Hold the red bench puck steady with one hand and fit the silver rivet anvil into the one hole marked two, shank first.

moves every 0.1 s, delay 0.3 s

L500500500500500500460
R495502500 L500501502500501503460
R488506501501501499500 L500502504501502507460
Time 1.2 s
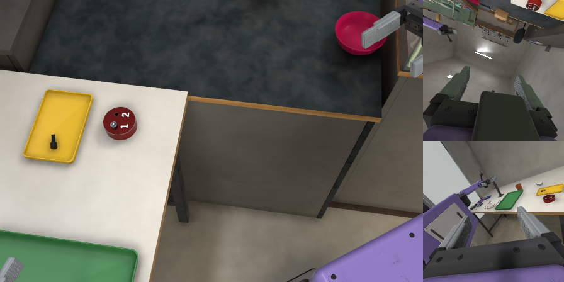C562 R567655367417507445450533580094e684659355 L446658284536507593407514535094e496649187

R475512502503503498500 L500505509501504515467
R461519504505505497500 L499508514502506523500
R450525505506507497500e472520527 L499510518503508531500
R443529506506508496500 L498511521503509535500
R440530506507508496500 L499512521504511536500
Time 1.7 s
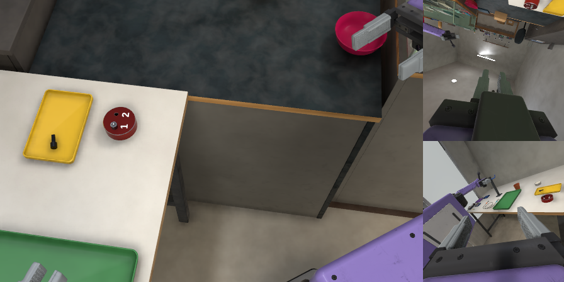C562 R561658368416509447452532581094e682661357 L446660285538510592407503538021e495650188

R439531506507508496500 L499512521504512536500
R439531506507508496500 L499512521505514536500
R439531506507509495500 L499512522505515535500
R439531507507509495500 L499512521505516535500
R439531507508508495500 L499512521505517534500
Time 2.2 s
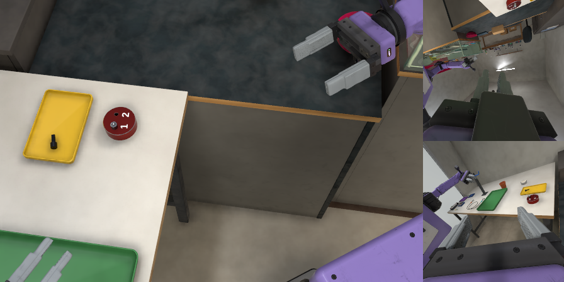C562 R536670370412518457462527589094e667671370 L445664294542526587426456550021e486655191

R439531507508508495500 L498512521505518533500
R440531506508508495500 L499512521506519532500
R440531506507508495500 L499512521506520532500
R440531507507508495500 L499512520506522531500
R440531507507508495500 L498511520506523530500
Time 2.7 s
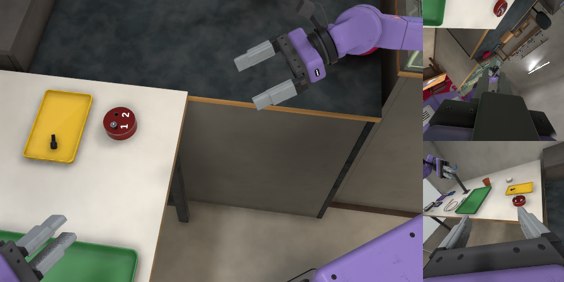C562 R510684373409529469474519595094e645673380 L445670304546543578472423558021e475658197

R440531508508508495500 L498511521506524529500
R440531507508508495500 L498511521507525529500
R440530508508508495500 L499511520507526528500
R442529507507508495500 L499512520507527527500
R445528507507508495500 L499511520506527526500
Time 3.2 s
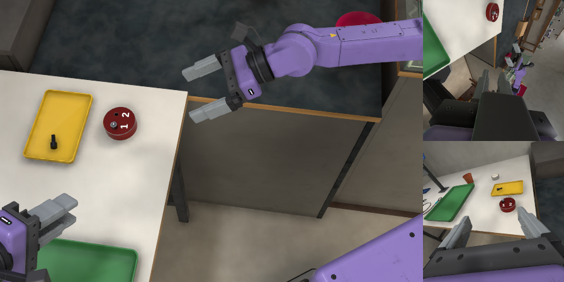C562 R483697376409538482485511598094e620670383 L444675313548557567529418550021e464659206

R453524507506506495500 L498511520506528525500
R464518506505505496500 L498511520506529523500
R478511504 L499511520507531522500
L499510521507531521500
L499510520507532520500
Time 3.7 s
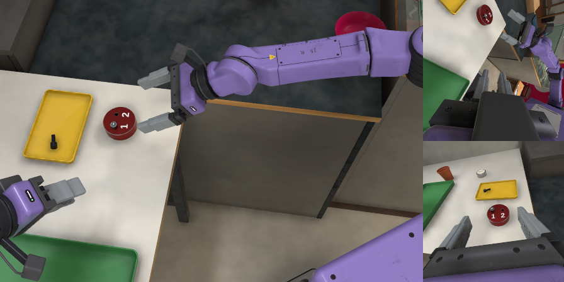C562 R460709378411546494495502600094e593668376 L443680322547570553574436519021e454658217

L498511520506532520500
R500500501 L498511520506533518500
L498511520506534517500
L498511519505535516500
L498510519505535515500
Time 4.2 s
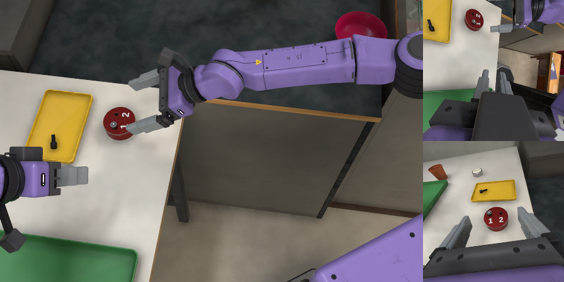C562 R456711379412547497497501600094e586669372 L442685330546580538588462473021e447655231

L498510520505536513500
L498510520505536512500
L498510520505537510500e497499539
L498510520505537509500e499501538
L498510520504537508500e501501539
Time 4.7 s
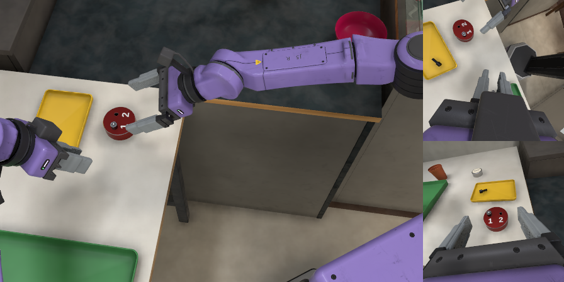C562 R456711379412547497497500600094e586669372 L441689339543588520567484427021e443652247

L498509520504537507500e503500539
L498509520504538506500e504501542
L498509520503538504500e507503542
L498509519503538503500
L497510519502538502500
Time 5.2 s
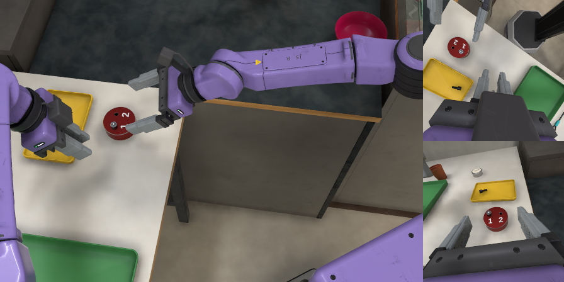C562 R456711379412547497497501600094e586669372 L440694348538592503518495402021e443651264

L497509519502537500500
L497509519501536500500
L498507516501530499500
L498505512501523500500
L499503507501514500500
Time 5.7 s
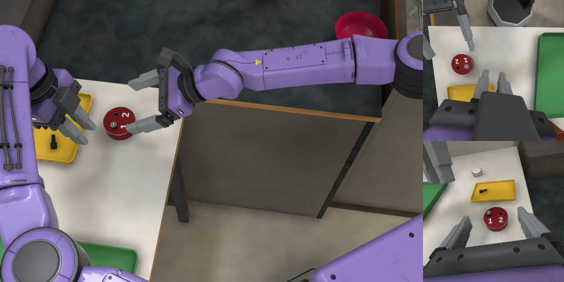C562 R456711379412547497497501600094e586669372 L439698356533593485461499408021e447652283

hold
hold
hold
R499503500 L500500500500500500500
R496508500
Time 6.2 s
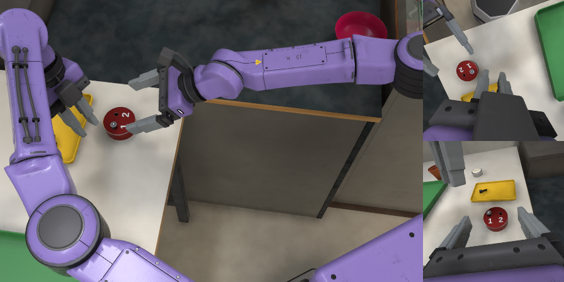C562 R456711379412547497497500600094e586669372 L438700360528593478438500422021e452653294

R493516500
R490522500
R487525499 L502503503
R486526499501500500500 L505508508
R487523499 L510516515
R490519500 L514523522
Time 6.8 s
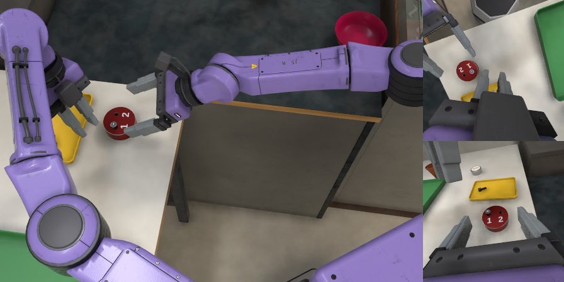C562 R454716379412547497497501600094e583673369 L438700360528593478438500422021e452653294

R493514500 L516527526
R495509500500500500460 L517526526
R497504500500500500460 L514522521
R499501500500500500460 L511516515
R500501500500500500490 L505509508
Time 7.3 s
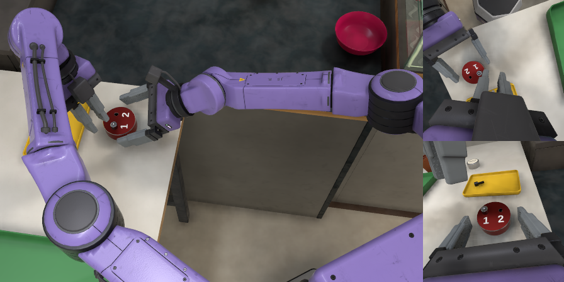C562 R448725378412547497497500600094e576680360 L442707367528593477438500422021e457656301

R500501500500500500490
R500501500500500500490
L500500501
L500500501500499500500
hold
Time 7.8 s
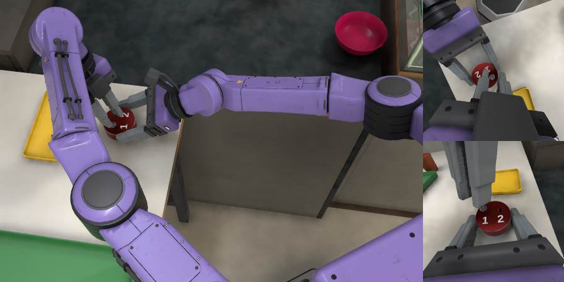C562 R448726378412547497497500600070e575681358 L447714373528593477438500422021e463659308

hold
hold
L500503500e500505498
L500506499
L501512498
L501515498
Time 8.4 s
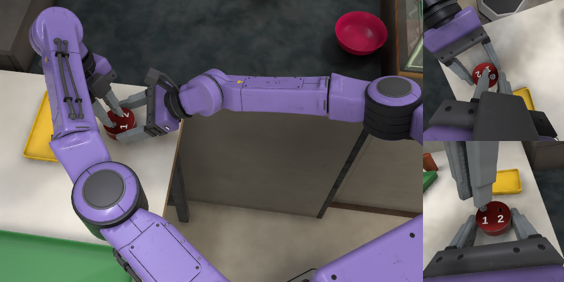C562 R448726378412547497497500600070e575681358 L447714373528593478438500421021e463659308

L501517499
L501516499
L501512499
L500508499
L499504500
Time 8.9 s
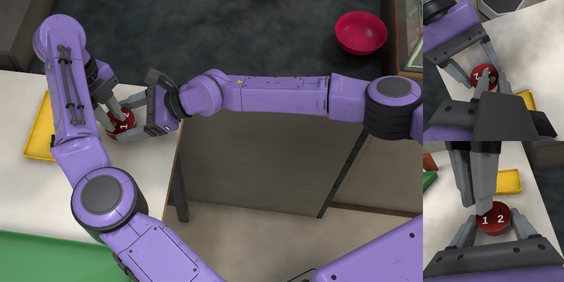C562 R448726378412547497497500600070e575681359 L447718373528593478438500421021e462662307

hold
hold
hold
L500500500500500500479
hold
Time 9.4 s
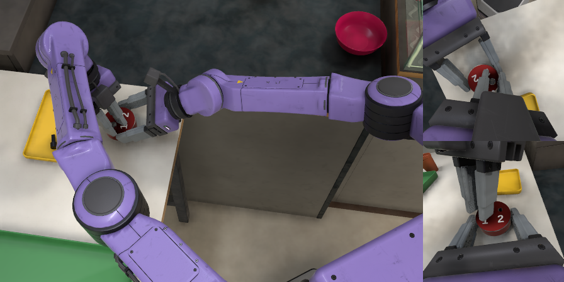C562 R448726378412547497497500600070e575681359 L447722373528593478438500421021e463664307

hold
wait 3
L500498500
L500496500
L500493500
L500490500
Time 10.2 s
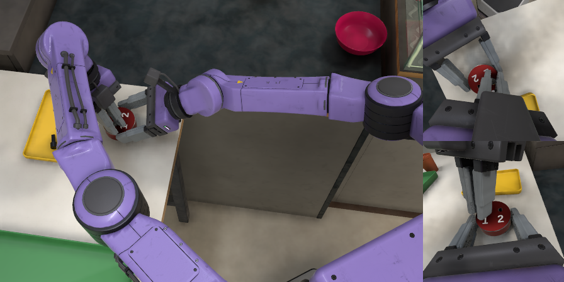C562 R448726378412547497497500600070e575681358 L447722373528593478438500421012e463664307

L500488500
L500487500
L500488500
L500490500
L500493500
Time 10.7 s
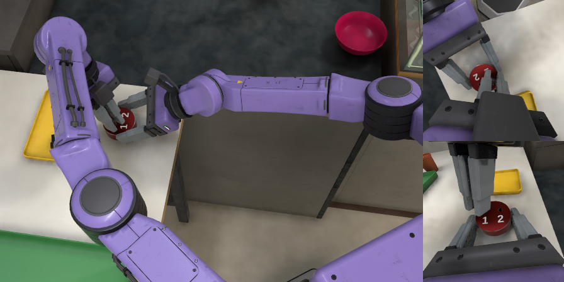C562 R448726378412547497497500600070e575681358 L447718373528593478438500421012e462662307

hold
hold
hold
L500500502500496500500
L501500503500491500500
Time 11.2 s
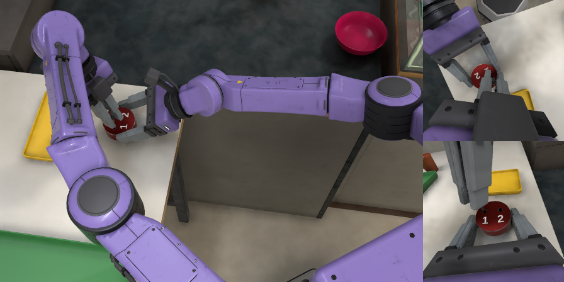C562 R448726378412547497497500600070e575681358 L447715373528593478438500421012e461660306

L501500504500485500500
L501500505500480500500
L501500506500478500500
L501500506500477500500e492503490
L501500506500477500500
L500501506500477500500
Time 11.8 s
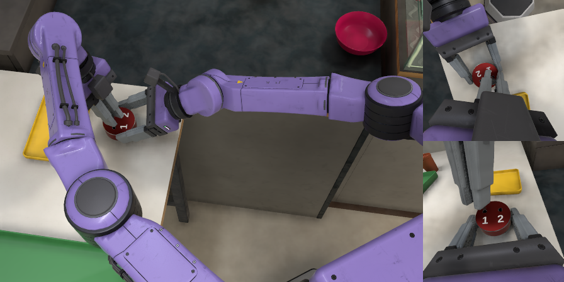C562 R448726378412547497497500600070e575681358 L447715374531593482451500413012e460660305

L500500506500477500500
L500500506500477500500
L500499506500477500500
L500500506500476500500
L500500506500476500500
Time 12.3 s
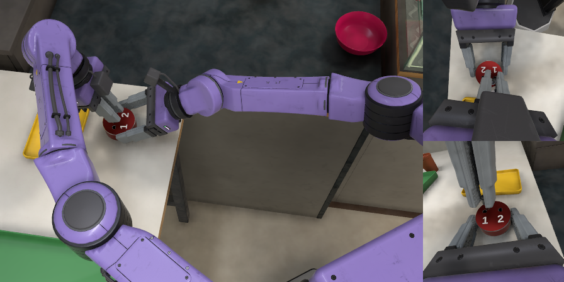C562 R448726378412547497497500600070e575681359 L448715376535593494484500401012e457660301

L500500506501477500500
L499500506501477500500e491501488
L499500506500477500500e493501489
L499500506500477500500e494502488
L500500506500477500500e494500488
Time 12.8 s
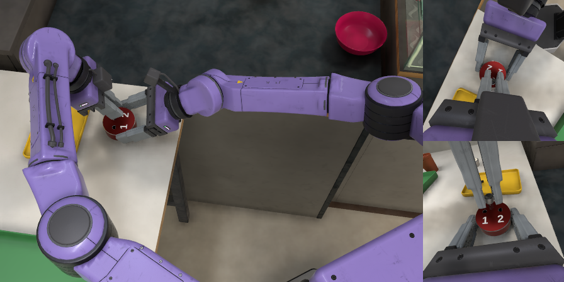C562 R448726378412547497497500600070e575681359 L448715379535594507520500402012e453659295

L499501506500477500500e494497490
L499501506500477500500e495497490
L498500506500477500500
L499499506501478500500
L498500505500480500500
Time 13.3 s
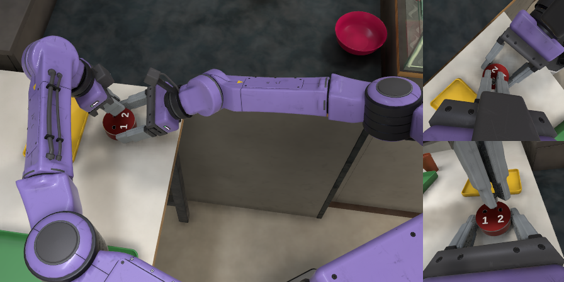C562 R448726378412547497497500600070e575681358 L447715382530594518552500415012e450659290

L499500504500484500500
hold
L500501501500496500500
L499500500
hold
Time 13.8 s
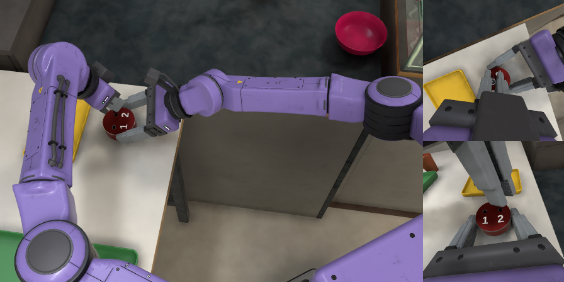C562 R448726378412547497497500600070e575681358 L447715384523593527576500436012e448657287

hold
L500502500
L500504501
hold
hold
hold
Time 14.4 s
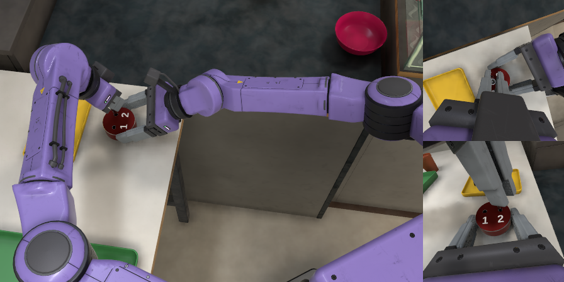C562 R448726378412547497497500600070e575681358 L447715384522593528579500438012e448657286

hold
L500501500
L500503500
L500505500
L500506500
L500507500
L500508500
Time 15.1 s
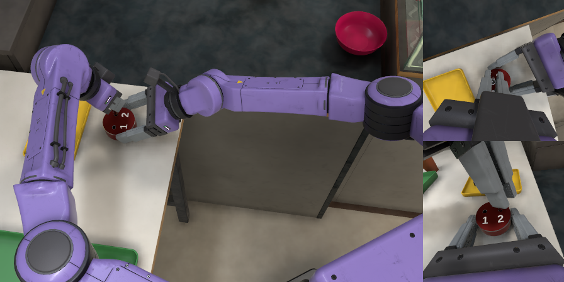C562 R448726378412547497497500600070e575681358 L447716384522593528579500438012e448658287

L500508500
L500507500
L500507500
L500507500
L500507500
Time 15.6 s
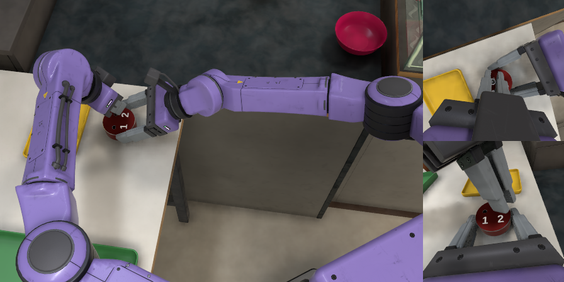C562 R448726378412547497497500600070e575681358 L447719384522593528579500438012e449659287

hold
hold
L500501500500500500510
L500500500500500500506
hold
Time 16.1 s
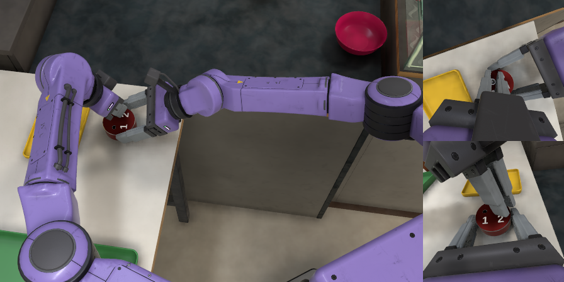C562 R448726378412547497497500600070e575681358 L447722384522593528579500438012e449660287

hold
L500498500
L501496500
L502489497
R500501500500500500519 L504481493e496495489
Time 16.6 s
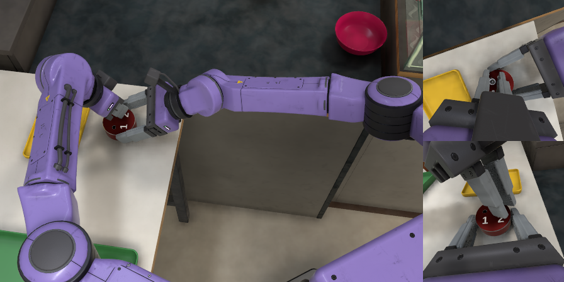C562 R448726378412547497497500600070e575681358 L447722384522593528579500438018e449660287

L507472485
L510465479
L513462474
R501498500 L514462473
R503496501 L512470476
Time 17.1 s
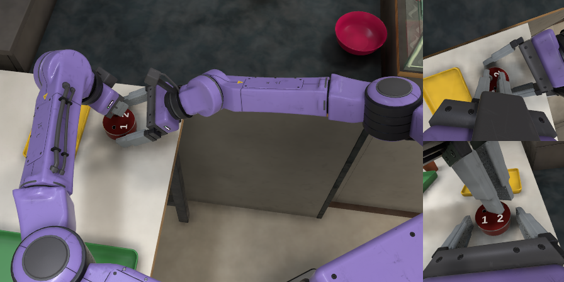C562 R448727379412547497497500600089e575681358 L448716382522593528579500438018e447658284

R507492501 L509479483
R514483501 L505489491
R522473501
R528464501
R531461501 L501499500
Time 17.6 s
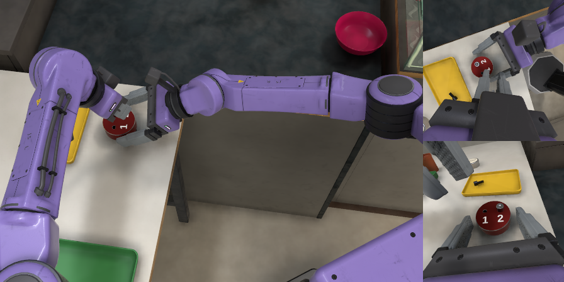C562 R448725379412547497497500600089e576680360 L453702372521593529579501438018e444652272

R527465500
R520473499
R511484499
hold
hold
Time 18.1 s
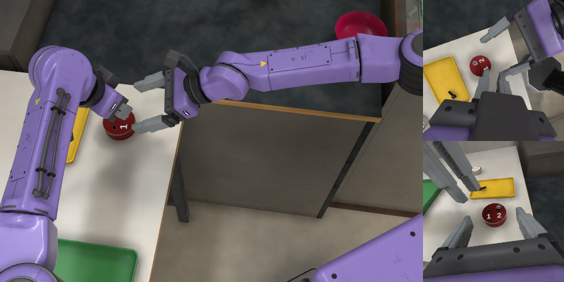C562 R459711379412547498497500600089e590668374 L454700371522593528579500438018e444651272

R500499499
hold
hold
hold
hold
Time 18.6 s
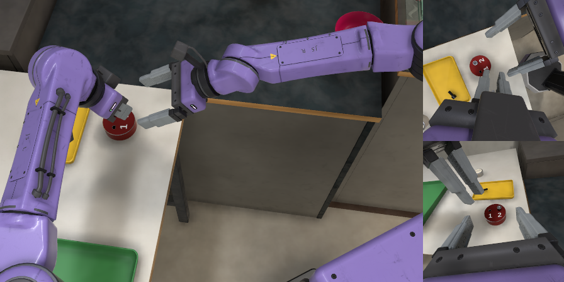C562 R462708379412547497497500600089e593665377 L453700371522593528579500438018e444651272

hold
hold
hold
hold
hold
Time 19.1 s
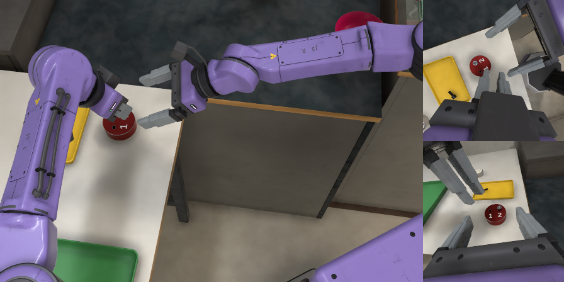C562 R462707379412547497497500600089e593665377 L453700371522593528579500438018e444651272

hold
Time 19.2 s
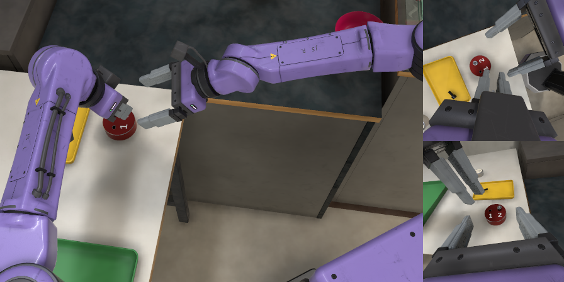C562 R462707379412547497497500600089e593665377 L453700371522593528579500438018e444651272

hold
hold
hold
hold
hold
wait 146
done
